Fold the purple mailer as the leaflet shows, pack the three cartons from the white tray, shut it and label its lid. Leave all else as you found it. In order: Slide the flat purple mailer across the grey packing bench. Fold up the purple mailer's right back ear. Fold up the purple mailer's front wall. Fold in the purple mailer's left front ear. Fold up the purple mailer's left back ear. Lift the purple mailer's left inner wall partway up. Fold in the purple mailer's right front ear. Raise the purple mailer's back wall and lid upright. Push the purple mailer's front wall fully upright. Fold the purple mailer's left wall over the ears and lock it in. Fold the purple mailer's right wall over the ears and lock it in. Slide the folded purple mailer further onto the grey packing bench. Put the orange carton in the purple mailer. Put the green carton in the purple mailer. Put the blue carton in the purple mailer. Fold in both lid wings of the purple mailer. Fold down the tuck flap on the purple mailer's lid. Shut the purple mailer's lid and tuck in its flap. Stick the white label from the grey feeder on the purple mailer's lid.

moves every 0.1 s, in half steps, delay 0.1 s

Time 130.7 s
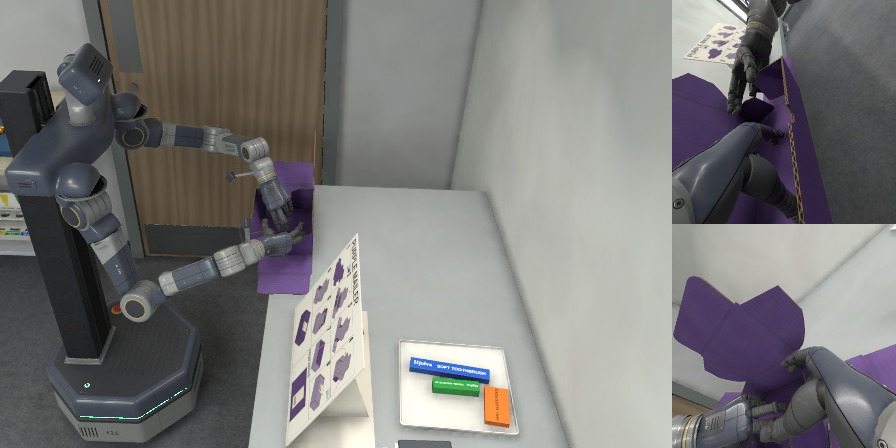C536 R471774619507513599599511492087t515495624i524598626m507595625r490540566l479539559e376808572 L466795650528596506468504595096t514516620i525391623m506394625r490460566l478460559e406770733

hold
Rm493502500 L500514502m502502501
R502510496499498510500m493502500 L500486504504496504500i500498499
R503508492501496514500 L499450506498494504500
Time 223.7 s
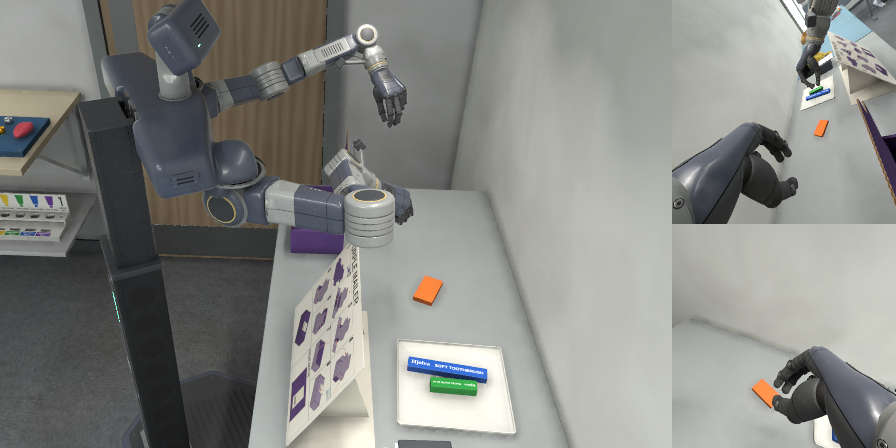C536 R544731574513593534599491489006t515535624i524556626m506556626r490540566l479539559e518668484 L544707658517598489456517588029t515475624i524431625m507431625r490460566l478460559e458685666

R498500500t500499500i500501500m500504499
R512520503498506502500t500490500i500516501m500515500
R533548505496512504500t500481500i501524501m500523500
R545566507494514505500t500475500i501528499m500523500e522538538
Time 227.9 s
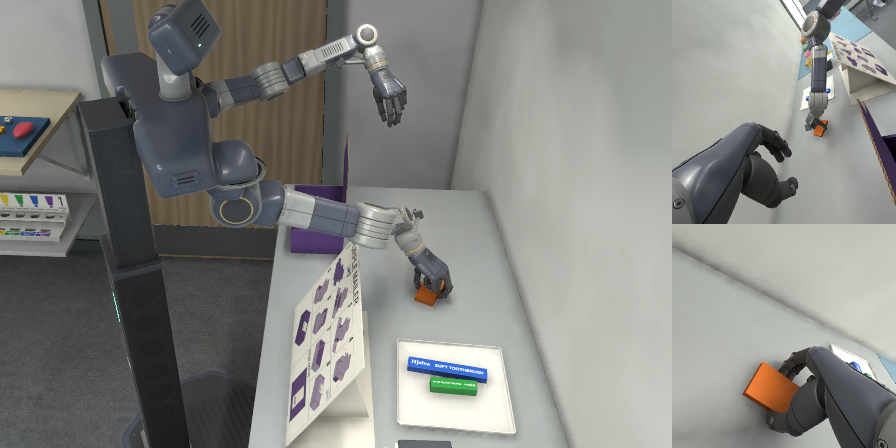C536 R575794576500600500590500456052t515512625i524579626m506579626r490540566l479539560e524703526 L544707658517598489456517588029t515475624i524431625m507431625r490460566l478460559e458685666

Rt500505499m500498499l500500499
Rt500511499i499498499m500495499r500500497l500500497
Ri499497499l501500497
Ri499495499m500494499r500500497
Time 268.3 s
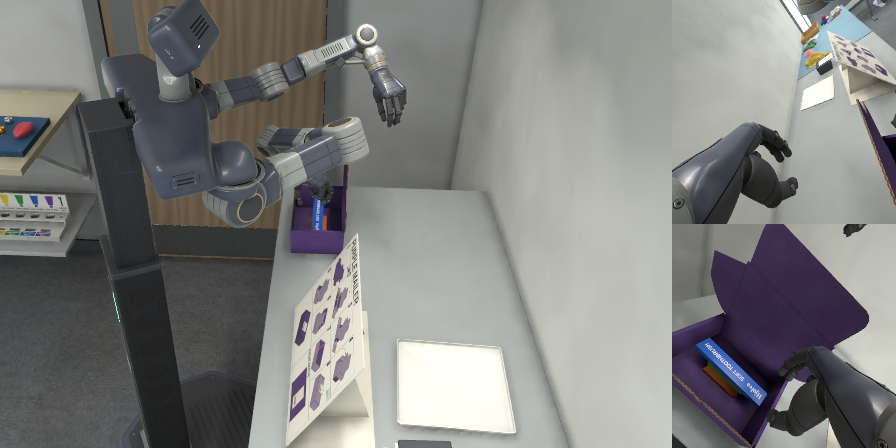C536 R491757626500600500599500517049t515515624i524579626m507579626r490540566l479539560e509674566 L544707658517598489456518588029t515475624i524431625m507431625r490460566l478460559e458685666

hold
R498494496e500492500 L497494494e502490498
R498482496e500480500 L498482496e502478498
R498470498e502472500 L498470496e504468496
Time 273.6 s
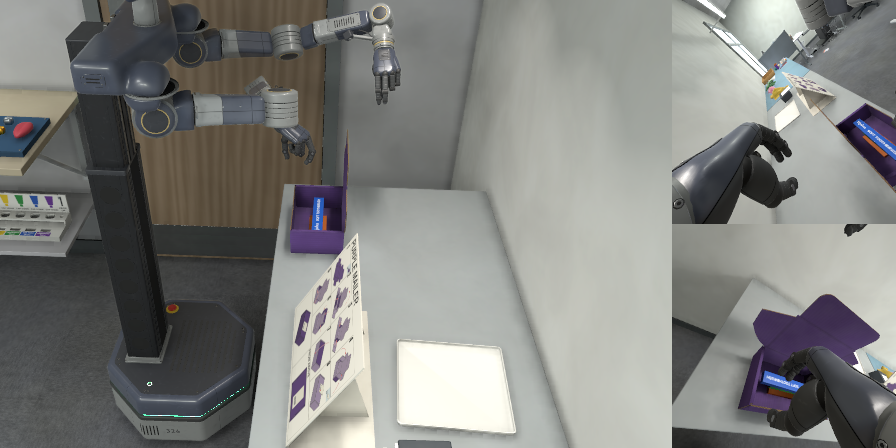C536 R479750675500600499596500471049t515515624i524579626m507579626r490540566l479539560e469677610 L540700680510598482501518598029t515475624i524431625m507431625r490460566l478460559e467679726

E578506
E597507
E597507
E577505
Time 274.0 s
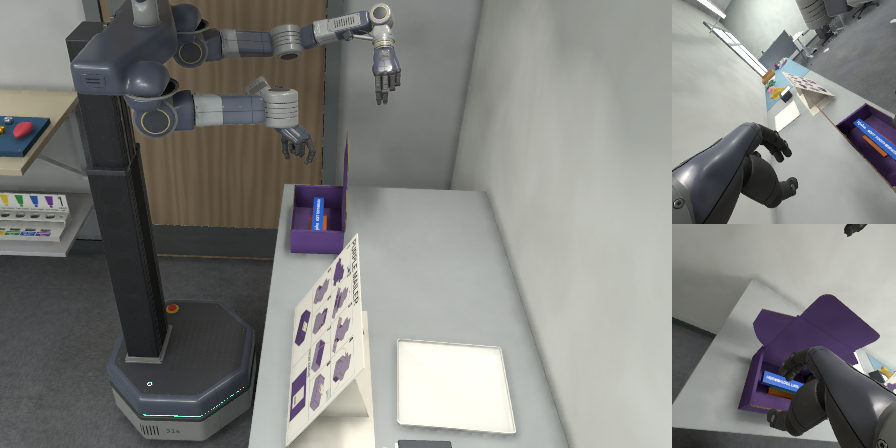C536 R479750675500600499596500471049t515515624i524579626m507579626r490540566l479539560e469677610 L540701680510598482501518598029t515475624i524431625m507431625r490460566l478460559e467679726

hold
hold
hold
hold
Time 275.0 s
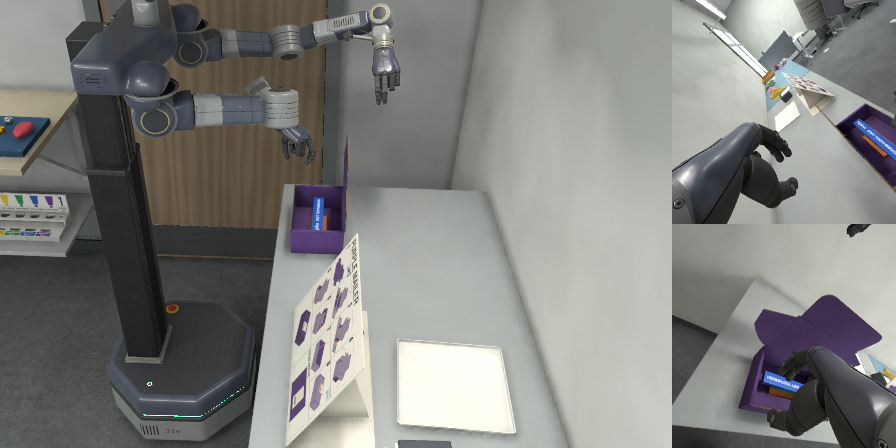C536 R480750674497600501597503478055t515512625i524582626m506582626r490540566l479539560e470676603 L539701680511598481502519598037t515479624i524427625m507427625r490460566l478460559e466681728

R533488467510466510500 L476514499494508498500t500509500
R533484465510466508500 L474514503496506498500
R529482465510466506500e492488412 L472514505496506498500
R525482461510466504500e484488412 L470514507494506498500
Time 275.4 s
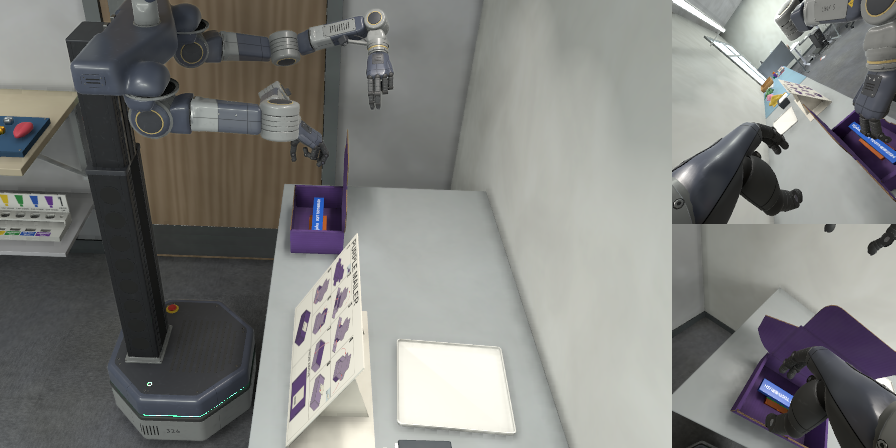C536 R487748668490599507599510501061t515509624i524585626m506585626r490540566l479539560e470674588 L535704680511597477507522597061t515491624i524415625m507415625r490460566l478460559e464686731

R521482458510466502500e480490414 L470514507494506498500
R517484454510466500500e472494419 L472516505496506500500
R513484452510466500500 L474514505496508498500
R505488452508464500500 L472518507496508500500
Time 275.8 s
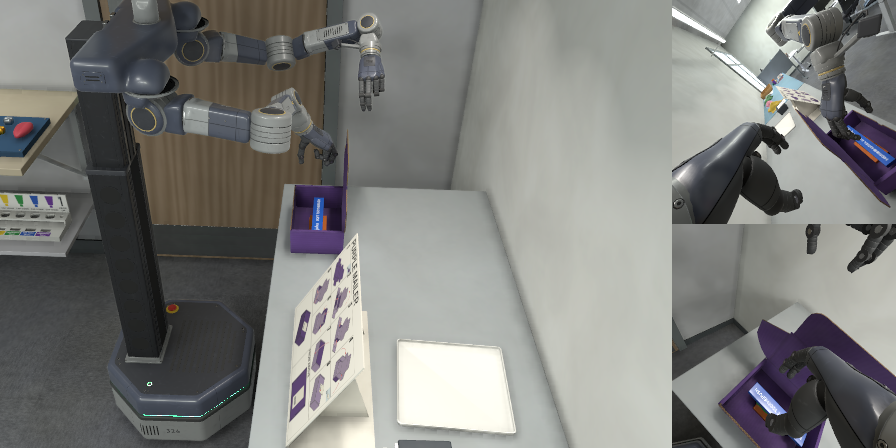C536 R492744659486598511596511527061t515509624i524585626m506585626r490540566l479539560e466671569 L529708682511596473512526596061t515491624i524415625m507415625r490460566l478460559e461692735

R503486452510464496500 L474512507496506498500
R497490450510466494500e461502437 L472516507496506498500
R493490450508466494500e459496439 L474516509494508498500
R493492450508466494500 L476518509494508498500
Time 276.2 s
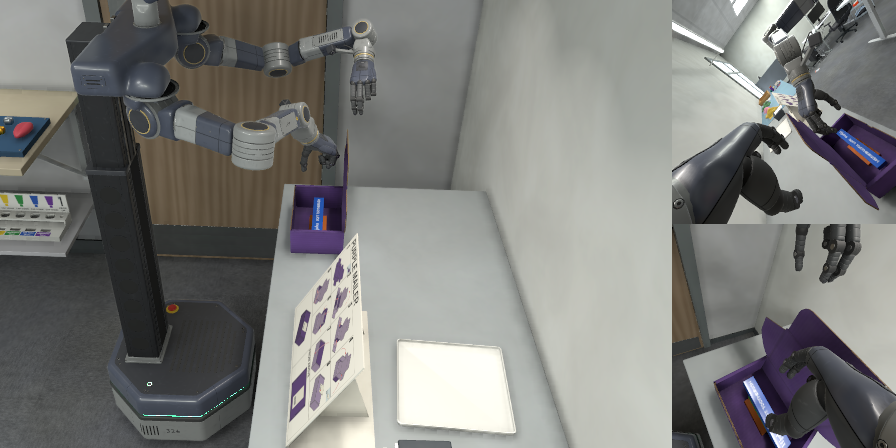C536 R493741648485598514585506553061t515509624i524585626m506585626r490540566l479539560e457672553 L524712683511595469517529594061t515491624i524415625m507415625r490460566l478460559e457699738

R493496452510466492500 L476520509496506498500
R493496452510466490500 L476520507496508498500
R493494454508466490500 L478520506494508498500
R495494454508466488500 L480522506494508500500
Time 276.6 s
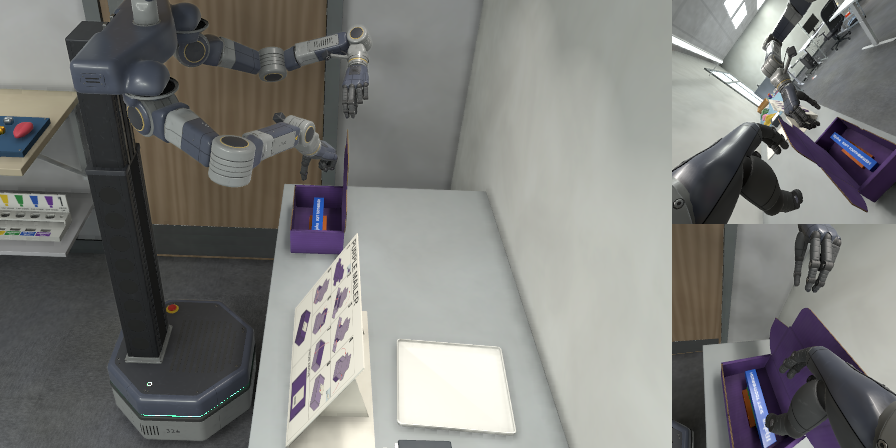C536 R492740638487598517569496573061t515509624i524585626m506585626r490540566l479539560e447676541 L519716685511593465523532592061t515491624i524415625m507415625r490460566l478460559e454703740

R499494456510466488500 L480522504494510498500
R501494458510466486500e464554483 L480522502494510498500
R505494460510468486500 L482524500496508500500
R509494464510468486500 L482524500496508500500
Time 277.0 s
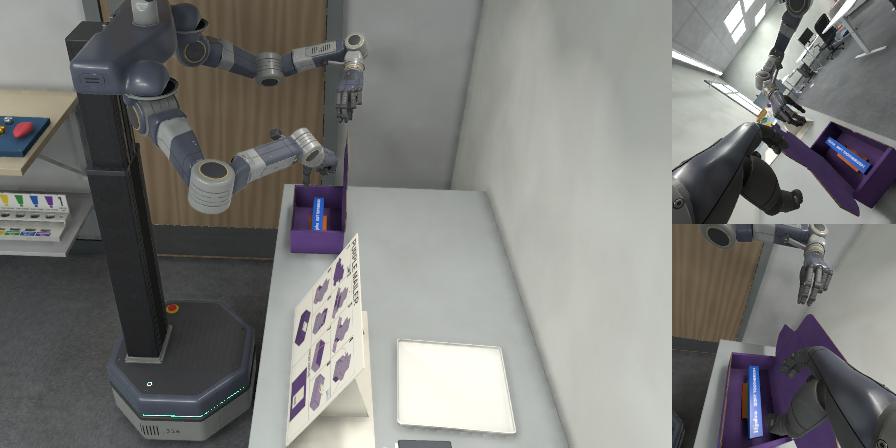C536 R492739628491597522548485587061t515509624i524585626m506585626r490540566l479539560e437687534 L515721686509591460530536588061t515491624i524415625m507415625r490460566l478460559e451708740

R511494466510468486500 L482524498496508498500e492512502
R515494468510468484500 L482524496496508498500
R517494470510468484500 L482522494496506498500
R519492472510468484500e514514516 L480522492496506500500
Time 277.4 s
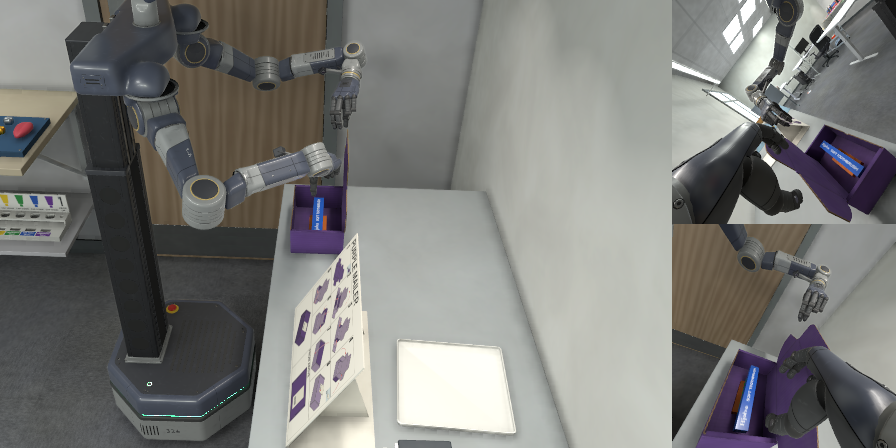C536 R496737620496596528523474594061t515509624i524585626m506585626r490540566l479539560e433697534 L512727685507590456535538585061t515491624i524415625m507415625r490460566l478460559e449712740

R521492474510470484500 L482522490496506500500
R524492477510470484500 L484520490496508500500
R526494481510470484500 L488520490498508500500
R526494485510470482500 L498514488498506500500
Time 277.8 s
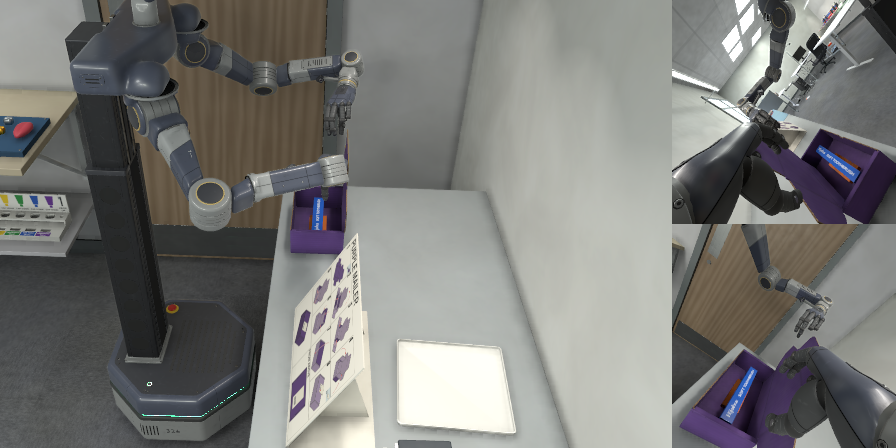C536 R501736614500594535497465594061t515509624i524585626m506585626r490540566l479539560e436700538 L508732683505588453540541582061t515491624i524415625m507415625r490460566l478460559e447715739

R522494488512470482500 L506510488498504500500
R518494490512470484500 L512502492
R518496492510472484500e541488531 L514498494
R526496501508478486500e545482535 L514498496
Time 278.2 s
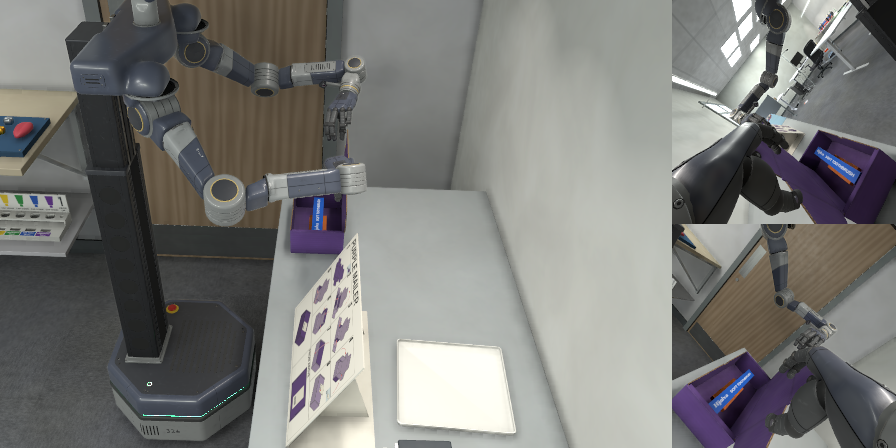C536 R507734612503590544471459586061t515509624i524585626m506585626r490540566l479539560e444701544 L509734681503588452542542580061t515491624i524415625m507415625r490460566l478460559e449715737

R530498507504484492500 L514498496
R518498506502492496500
R504500502
hold
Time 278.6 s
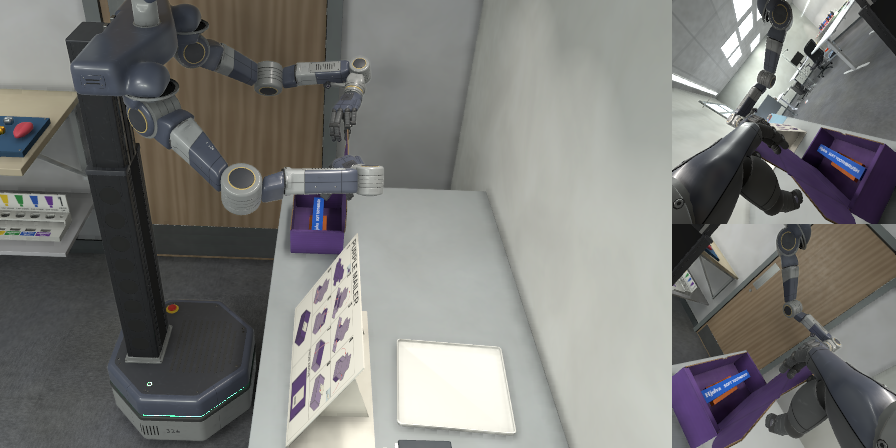C536 R512734612504587548457458580061t515509624i524585626m506585626r490540566l479539560e451698551 L513734680503588452542542580061t515491624i524415625m507415625r490460566l478460559e452713735

R496498500 L496498498
hold
L498500500
R498498502
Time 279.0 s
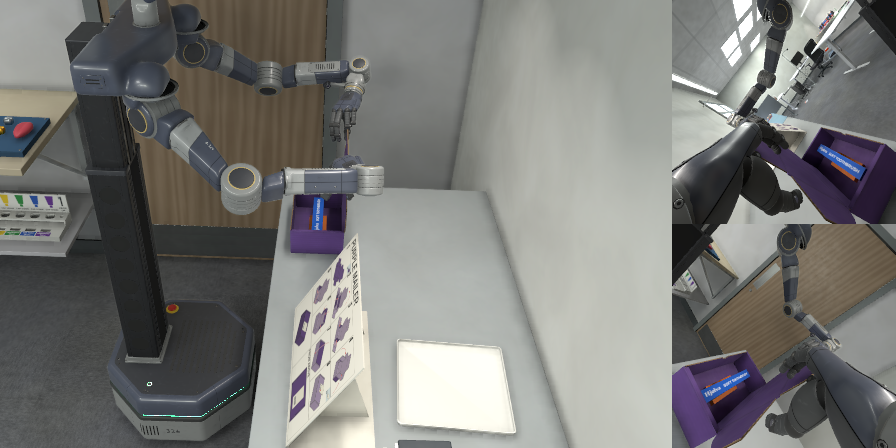C536 R512734612504587548457458580061t515509624i524585626m506585626r490540566l479539560e451698551 L512734680504588452542542580061t515491624i524415625m507415625r490460566l478460559e452713735

R498498504 L500500502
hold
hold
hold
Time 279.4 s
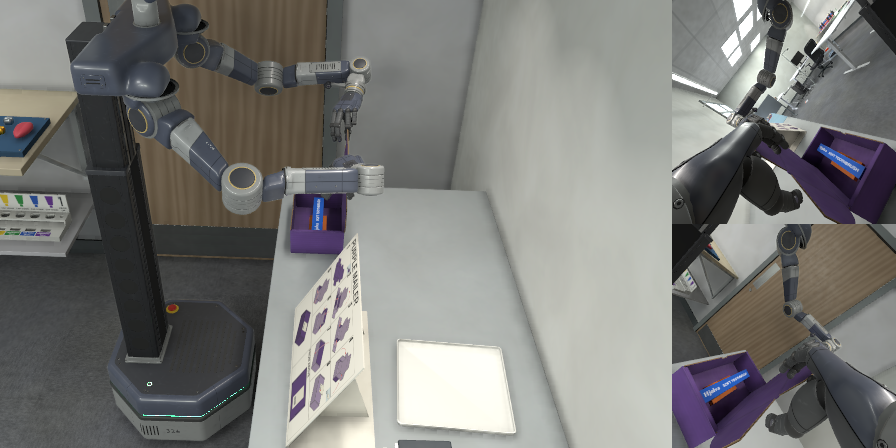C536 R513734613504588548458458580061t515509624i524585626m506585626r490540566l479539560e451698551 L513734680504588452542542580061t515491624i524415625m507415625r490460566l478460559e452713735

R504510500500496500500 L506510500500508500500
R510522502500492500500 L516522500500514500500
R508542504500500500500 L512542498500504500500
R500556504500510500500 L500556496500490500500
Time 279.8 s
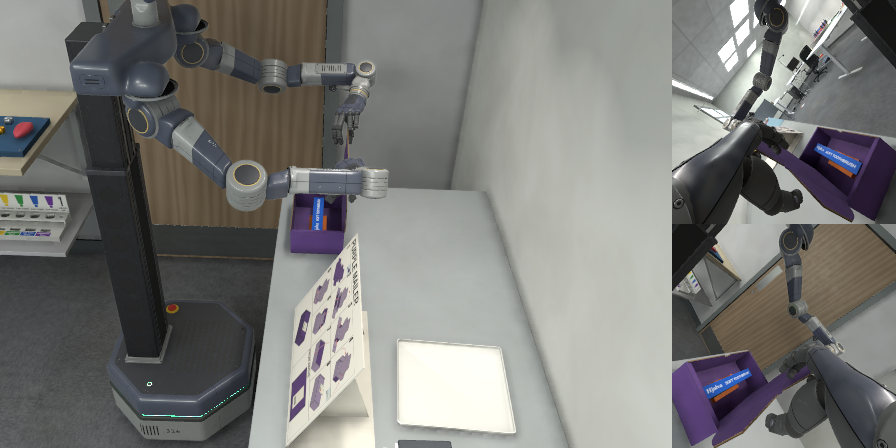C536 R514738613502587548455458579061t515509624i524585626m506585626r490540566l479539560e454698554 L515738680501588452547542578061t515491624i524415625m507415625r490460566l478460559e455710732

R490540506500522500500e467530477 L490542494500478498500e462540517
R484514508500532500500 L484514492500468498500
R482500506502534502500 L482498494498466504500
R482496504504534508500 L484496496494466508500
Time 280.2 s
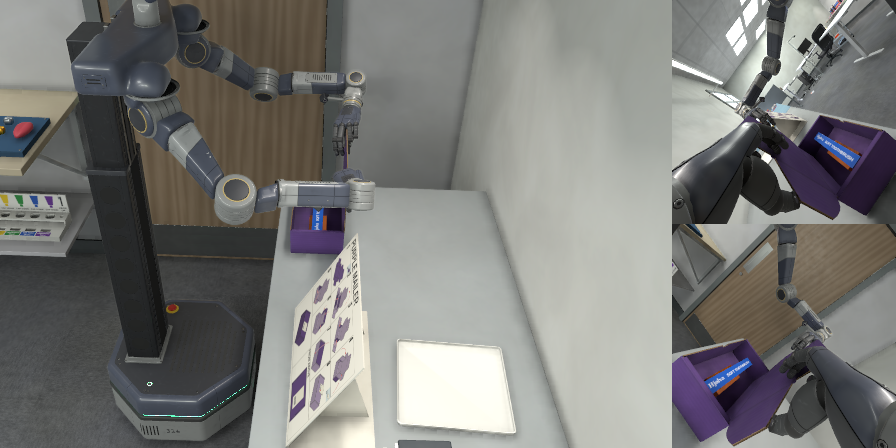C536 R513745614511588547471457586061t514509624i524585626m506585626r490540566l479539560e447705550 L514745679510588453531542585061t515491624i524415625m507415625r490460566l478460559e448718735

R486496504506534512500 L486496496494466510500
R488498506506532512500t502501500m500500499e457518477 L486498494496468512500
R488498508504528508500 L488498494494472510500t502499501
R488496506504522504500t504502500 L490496494494478506500t503498501m499500501
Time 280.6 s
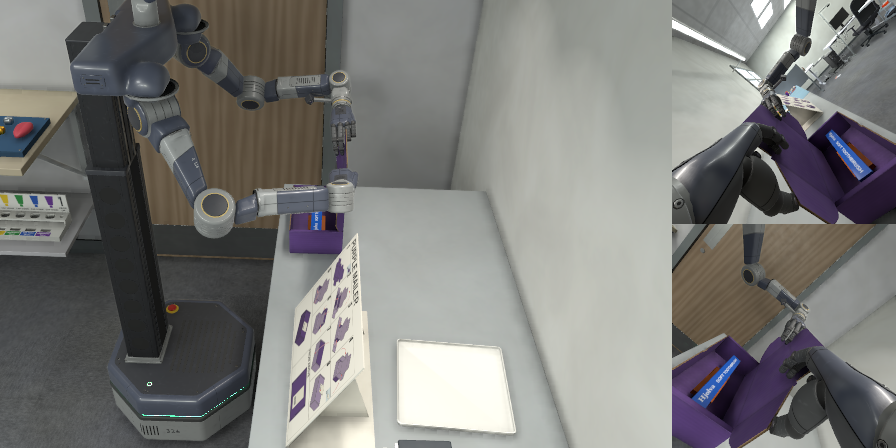C536 R511745615516587547496453588062t512507624i524585626m507584625r490540566l479539560e436710543 L511745678514587453506547588062t513493624i524415625m507416625r490460566l478460559e437727737

R488496506506518504500 L490496496494482504500
R490498506506518504500t505503500 L490498494494480504500t504497500m498499500
R488498510508524504500 L488500490494476504500t504496500
R484498516510528506500t505504501m499502501 L484498484490472504500t505496500
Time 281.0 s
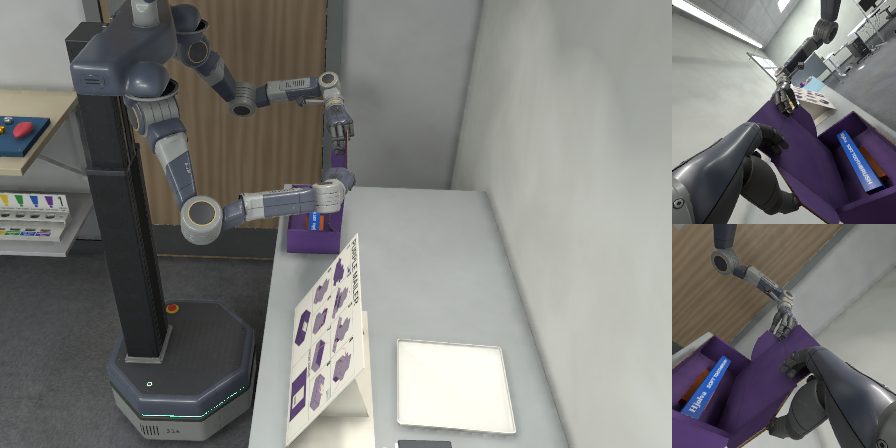C536 R509744617520586547511450586063t514507624i524585626m507584625r490540566l479539560e429714541 L510744677519586452491550586062t513493624i524415625m506416625r490460566l478460559e430733736

R479498526510524502500 L477498474490476500500m499498500e450532479
R477498535508518496500t504505501m500502501 L475498467492482496500
R483498538506512492500t502504500m500500499e478518504 L481498462494488494500t503495500m500499500
R485498548504506492500t500507500i499498500m500498500r500501500l500501499e494514508 L485500454496494492500t502494500m501499500
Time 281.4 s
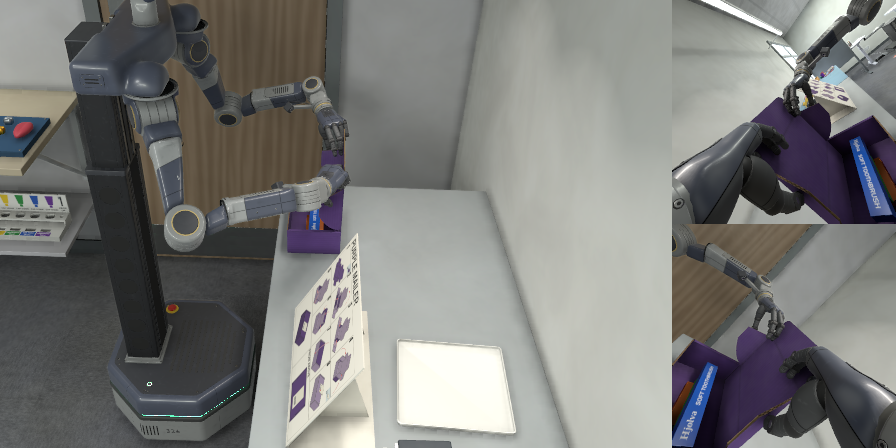C536 R506744621530582548526444579063t517506625i524585626m507584626r491539564l479539560e420719540 L507744672528582451476556580063t516494624i524415625m506416625r491461564l478460559e419740731

R487502556502500492500t499510500i499496500m500496500r499501499l501500497e508512514 L489502446498502492500r499499501
R499500538502500492500t500508500i499497500m500497500r500500497e510510514 L497500462498502492500t502494501r500499501
R493502536t499501500i500502500m500502500r500500501l501500502 L493502462t501494501l501500502
Rl500501505 L489502470l502499502
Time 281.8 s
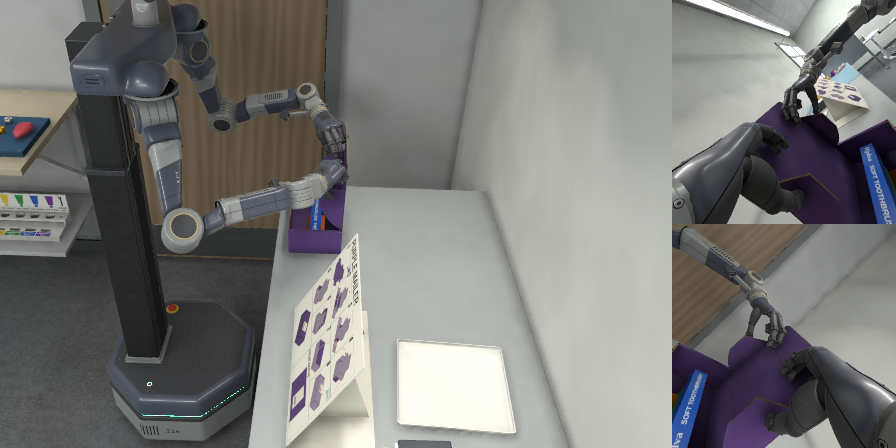C536 R507743627537578550527440575058t516509625i523582626m506581625r490540563l478537555e417722542 L507743666535578449476560576062t517492625i524415625m506415625r490460566l477462557e415743726

R484504508494488502500l501501504 L486504492506512502500t500495500
R484504484490484506500l502502504 L486504516510516506500t500495500l503498503
R503502454488484510500t500502500l503503504e528464481 L505502546512514510500l503498503
R520498430488490512500l503503503e530456477 L522496572510508512500t500497499l502498502
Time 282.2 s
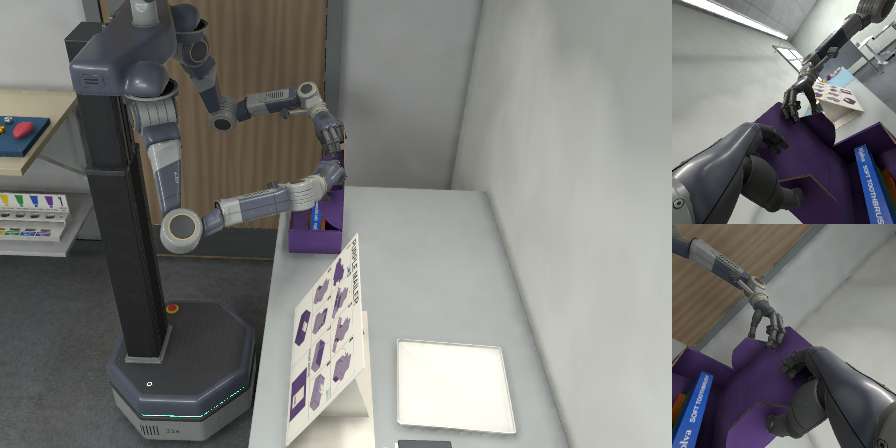C536 R505743624532580551524441577063t514507625i523585626m506584625r490540566l478538559e417723542 L506744669530580448478558578059t516489625i524415625m506415625r490459566l479462559e415742727

R504484422490504514500l501501501e497458466 L506482580510498514500l500499500
R478472428490514512500l500500499e467462459 L482472572510488512500t499503499l499500500
R475478457492512506500 L477476545508488506500t499504500
R488490486 Lt499504500
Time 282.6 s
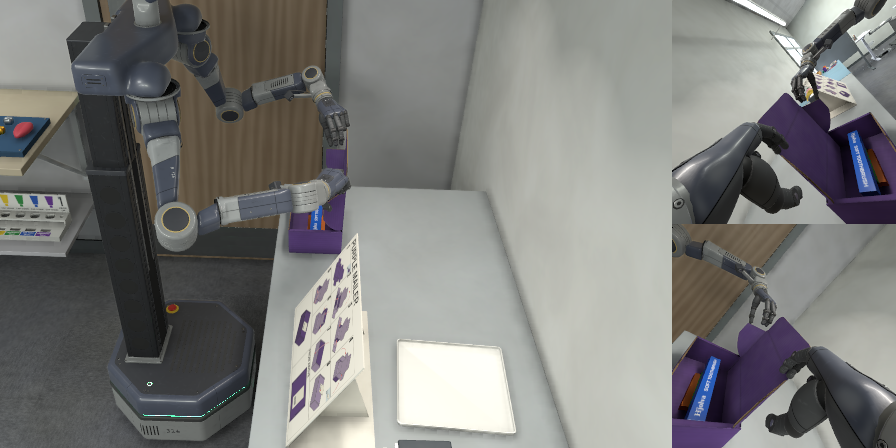C536 R504740608526586543533450580061t514509625i523585626m506584625r490540566l479539560e414713534 L505739686525586456469550581059t516489624i524415625m506415625r490459566l479461560e417738735

hold
hold
hold
R496498500
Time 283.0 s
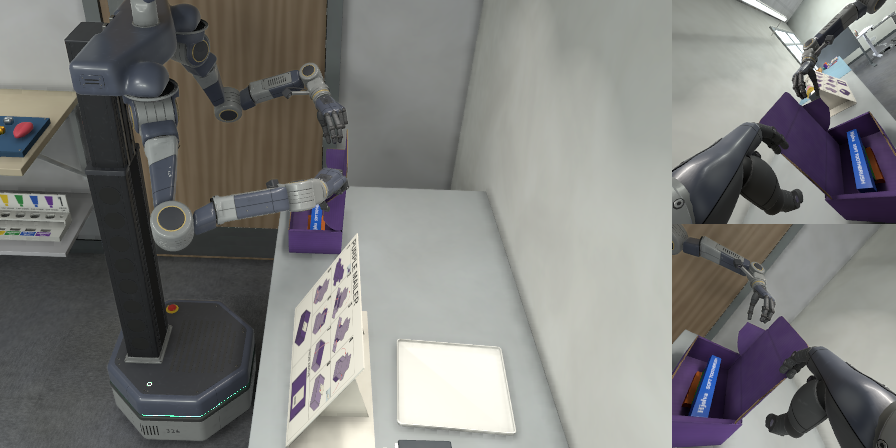C536 R505740608526586543534450580061t514509625i523585626m506584625r490540566l479539560e415713534 L506740686524587456469550581061t515491624i524415625m506415625r490459566l479461560e418738736

L494496500
hold
hold
hold
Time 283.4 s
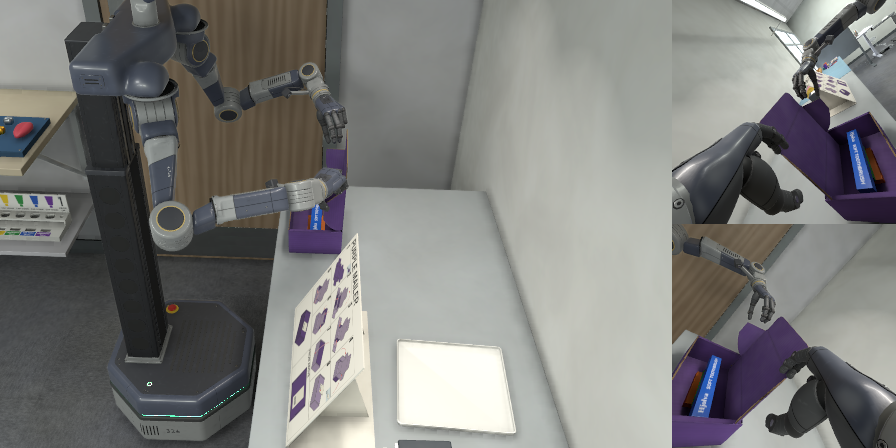C536 R504739608526586543534450580061t514509625i523585626m506584625r490540566l479539560e414713534 L505739686525586456469550581061t515491624i524415625m506415625r490459566l479461560e417738736

R468502505498498500500t501504500i500497500m500496500 L492468500500494502500t500495500i500505500m500504500
R436506513492494498500t501511500i500489500m500488500 L484436496502486506500t500487500i500512500m500512500
R431522534484488498500t501511500m500488500e482488488 L484428488504476508500i500512500m500512500e504486518
R443542549478480498500t500510500i500489500m500495500e514482494 L490436480504468510500t500489500i500512500m500512500
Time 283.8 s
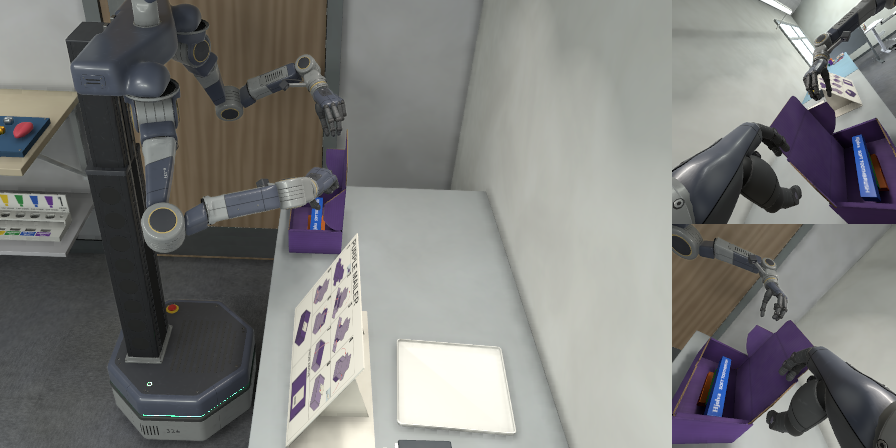C536 R496741610525588540531453583047t515515625i523578626m506577625r490540566l479539560e410713533 L504731685525588459461548579046t515483624i524423625m506422625r490459566l479461560e418737737

R461562545478478500500t500503500m500496500e532488501 L501448468506464512500t500491500i500505500m500510500
R471576531478476504500t500503500 L509456458506464512500i500505500m500505500
R476582513478476506500i500497499 L511462450504464512500t499498500i500504500m500504500
R478580502480476506500t500507499i500496499m500496499r500501498l500500498 L513468444504464512500t500501500i499500500m500501500
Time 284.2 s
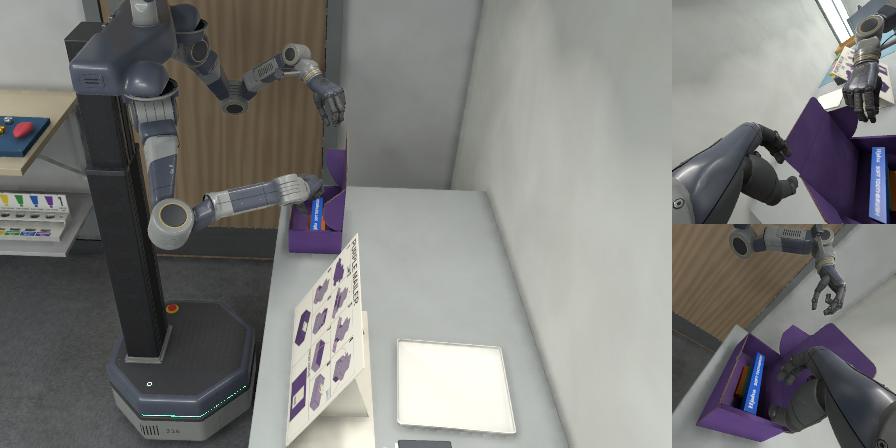C536 R487759618516595526514471595034t515522625i523570626m506571625r490540566l479539560e416711533 L505719676527592472435539565025t515473624i524433625m506433625r490459566l479461560e426732740

R478570500482478506500t500501500i500501500m500499500r500500501l500499500e536500513 L515472444504464510500t500496499i499502499m500503499r500500499l500500499
R482556502484480506500i500502500r500500501l500500501e538494511 L517476444504464510500t500498500i500501500m500501500
R490530502490488504500l500500501 L519480448504462510500t500497500i500503500m500502500
Rm500501500 L521484452504462510500t500493498i500504499m500504499r500500497l501500498
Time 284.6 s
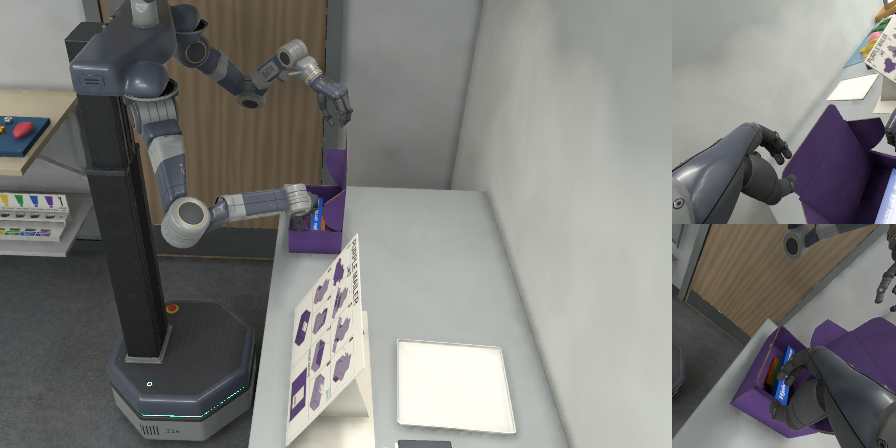C536 R483771618509598518502482598031t515524625i523570625m506570625r490540566l479539560e422711535 L509714665525595482418531549022t515471624i524434625m506435625r490459566l478461559e438726737

L519484456504464508500t500501500i500499500m500499500r500500501l501500500
L517486462504464508500t500502501i500499501l500500501
R498498500 L515490470504462508500
L512498478504462508500
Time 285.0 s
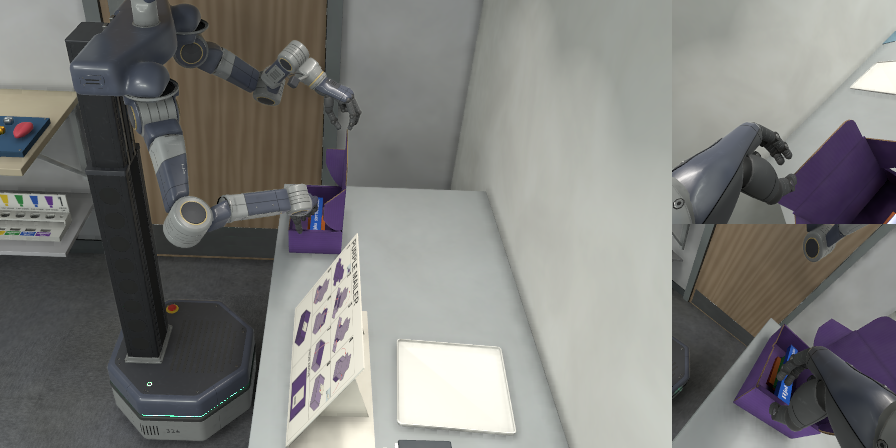C536 R483771617509598517501482598032t515523625i523570625m506570625r490540566l479539560e423711536 L513712656522597492406524524022t515471624i524434626m506435625r491460566l479461559e453717727

L508510486504466508500
L504520492504472508500
L500516498502484504500
hold
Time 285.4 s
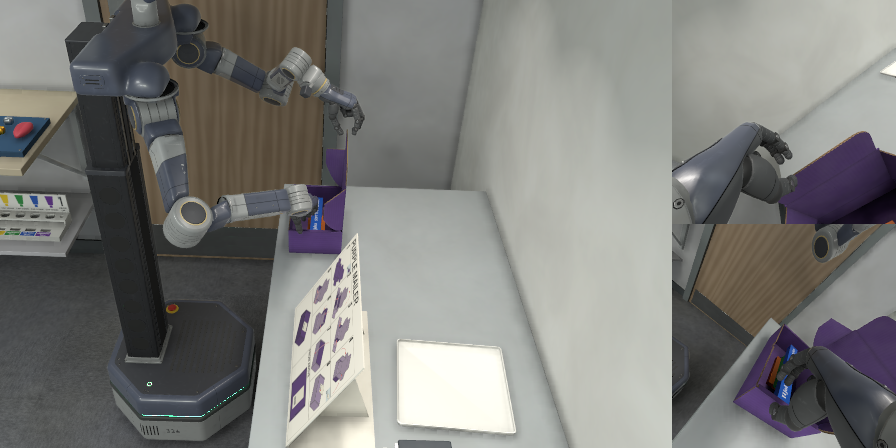C536 R483771617509598518501482598032t515523625i523570625m506570625r490540566l479539560e423711536 L515714653518598500402518502022t515472625i524435626m506434625r491459566l478461560e459713717

L496498502500500500500
L498498502
hold
R498504500 L498502502
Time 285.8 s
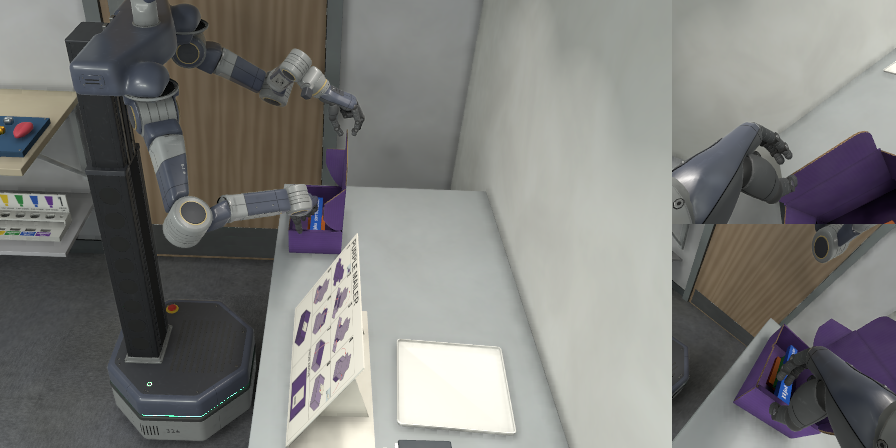C536 R483771617509598518501482598032t515523625i523570625m506570625r490540566l479539560e423711536 L515715654518598500402518501022t515472625i524435626m506434625r491459566l478461560e460713716

R498528502502498504500 L498516502e494506508
R500554502502498508500 L498532504e488514510
R500558502502498508500 L498536504
R498550502502498508500 L498532502
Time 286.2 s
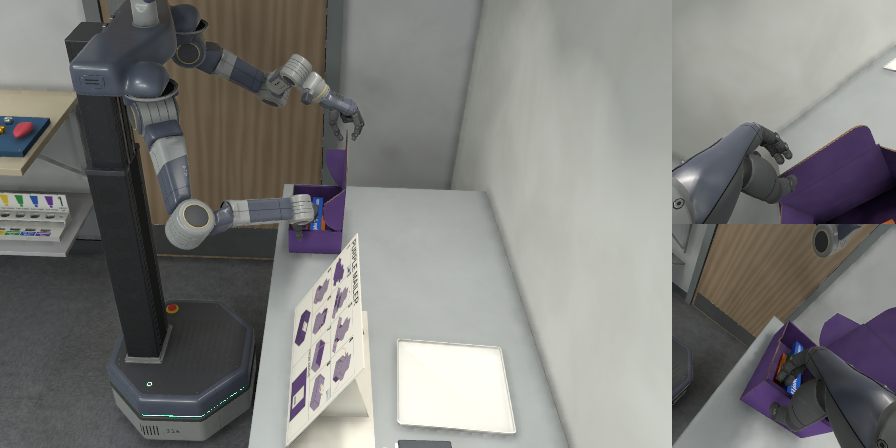C536 R483779618505598519501481598032t515523625i523570625m506570625r490540566l479539560e423715538 L515719654517598500402517501022t515472625i523435626m506434625r491459566l478461560e458715717

R500538500502498506500 L496528502
R498528500502498504500 L496522502
R498522498 L498512502
hold
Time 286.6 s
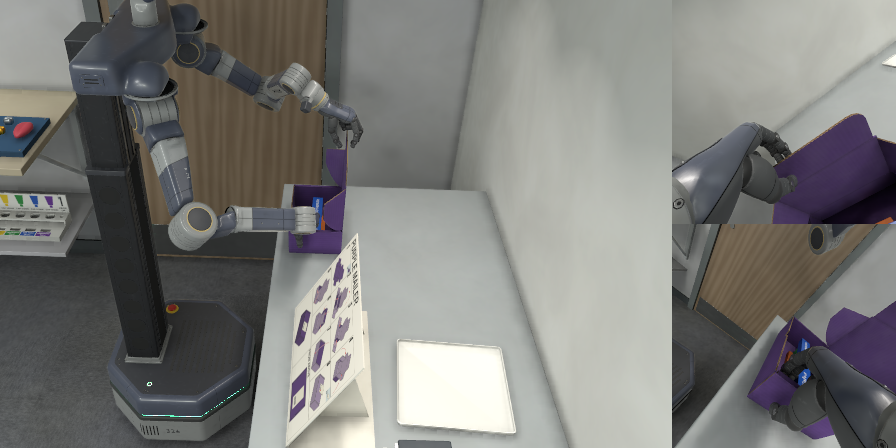C536 R483785618502598522500478598032t515523625i523570625m506570625r490541563l479539560e424719542 L515725654518598500402518501022t515472625i524435626m506434625r491459566l478461560e455718718

Rr499500503
Rr499500504 Lt500494500i500506500m500504501
Rr500499505 Li500507500
Rr500499506 Lt500494500i500507500m500505500
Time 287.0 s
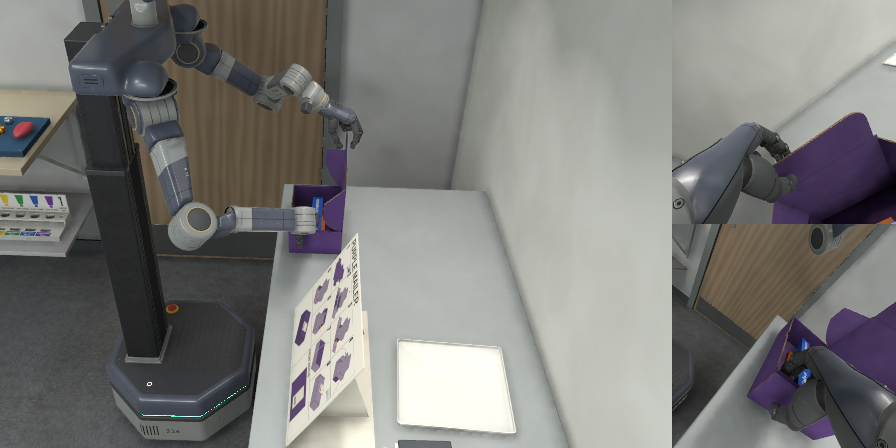C536 R483785618503598522500478598032t515523625i523570625m506570625r490541562l478539560e424719542 L515725654518598500402518501018t515469625i524437626m506436626r491459566l478461560e455719718

Lt500494499i500507499m500506499
Rr500499507 Lt500495499i500507499m500506499
Rr500500506 Lt500495500i500506500m500505500
Rr500500507 Li500505500m500505500
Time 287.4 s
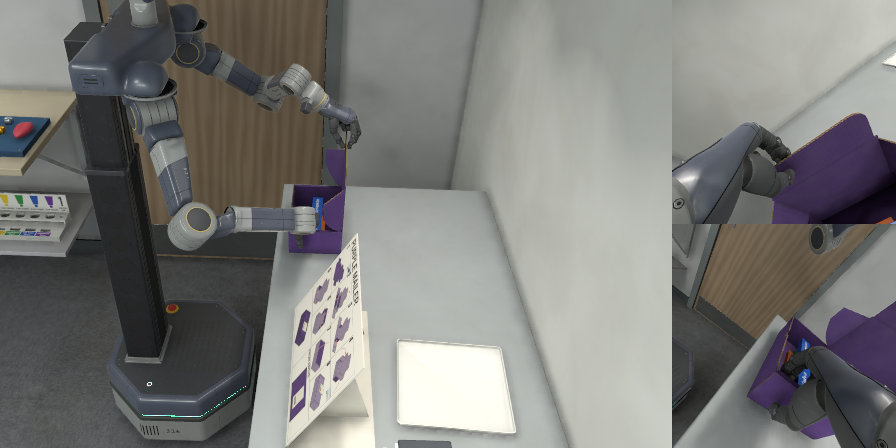C536 R483785618503598522500478598032t515523625i523570625m506570625r490540563l478539560e424719542 L515725654518598500402518501003t515463624i524446625m506443625r491459566l478461560e455719718

Lt500502500i500500499m500505500
Rr500500507 Lt500498499i499502499m500501500
Lt501485495i498508497m499504497r500500498l501500499
Rr500499508 Lt503473489i497514495m499509494r500500497l501500497
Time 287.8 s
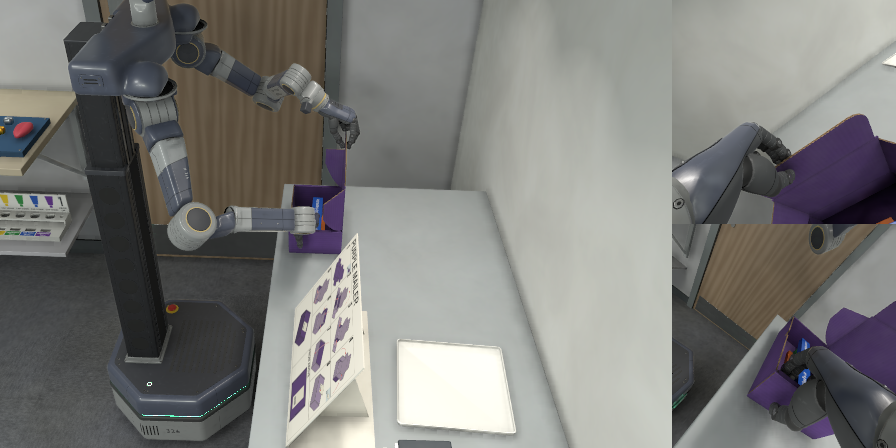C536 R483785618503598522500478598032t515523625i523570625m506570625r490541564l478539560e424719542 L515725654518598500402518501001t515463624i524447626m506447625r491459566l478461560e455719718

L500500500t504466483i495518492m499514492
L502500500r499500497l501500497
Rr500500508 L520502500500500492500i493518492r499500497l500500497
L536508499500500484500
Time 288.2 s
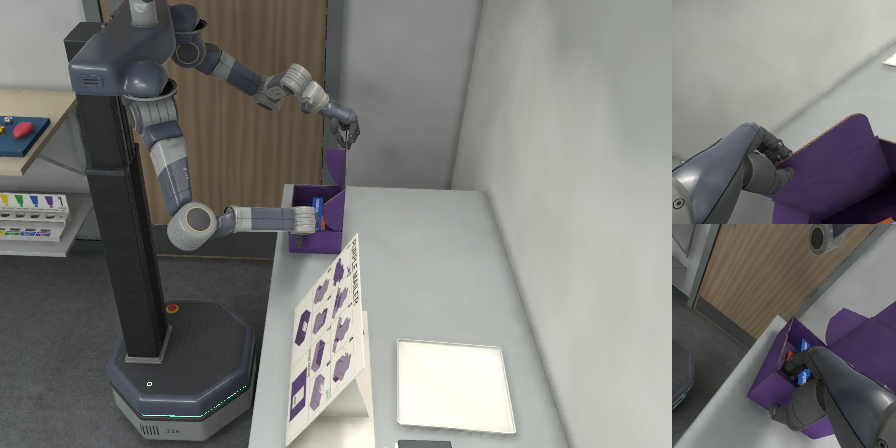C536 R483785618503598522500478598032t515523625i523570625m506570625r490540565l478539560e424719542 L516725654518598500402518501000t515460624i527449626m504448624r490460563l479461556e455719718

L532518499499500474500r500500497l500500498
L520526502501500468500i493518491m502513492l500499498e466530519
L504534502501500466500e456538521
L494542502499500466500t505469484i493519491m502514492r500499497l500499498e446548519
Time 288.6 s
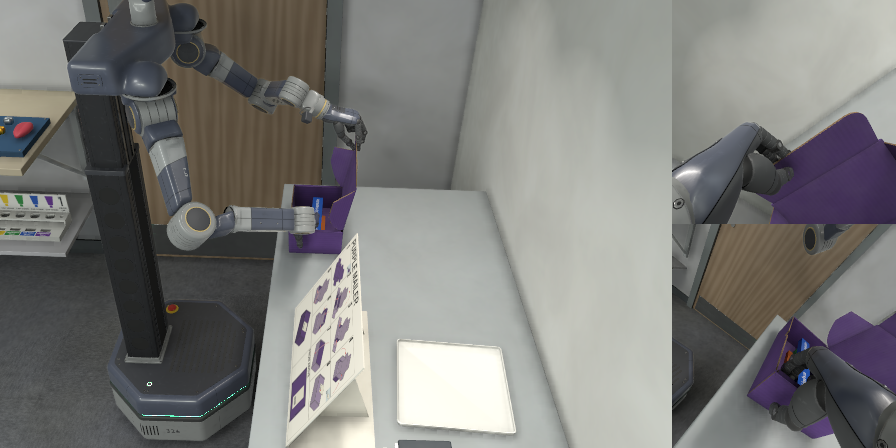C536 R483785618503598522500478598032t515523625i523570625m506570625r490540566l478539560e424719542 L522727654539592500408539501000t515459624i526448626m502447625r490460559l479460554e451722720

L490548502499500468500i493518492m504513492l500499498e440550517
L490550500501500470500
L494548498501500472500
L498544498499500474500i495521491m496515492r500499499l500499499
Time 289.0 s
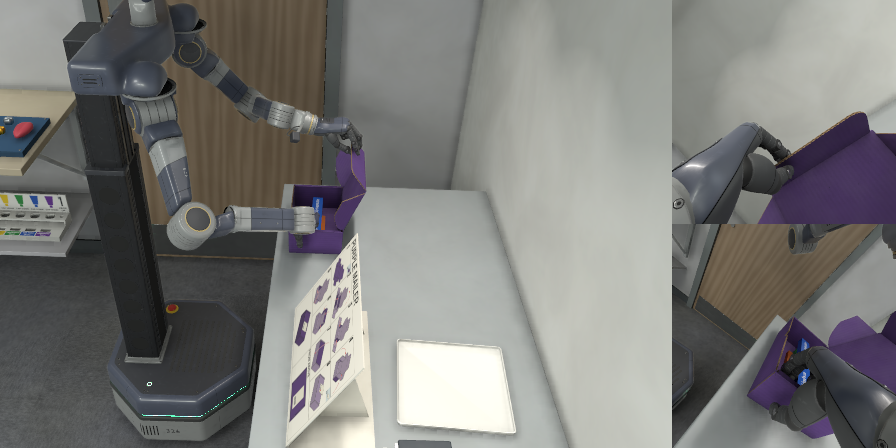C536 R483785618503598522500478598032t515523625i523570625m506570625r490540566l478539560e424719542 L521732654561579499421561501000t516457623i524446627m509446624r490459557l478459551e440731724

L500542498499500476500
Rr500500506 L502540500502500478500
L504540500500500478500r500499499e474514503
L504540500499500476500e480510500
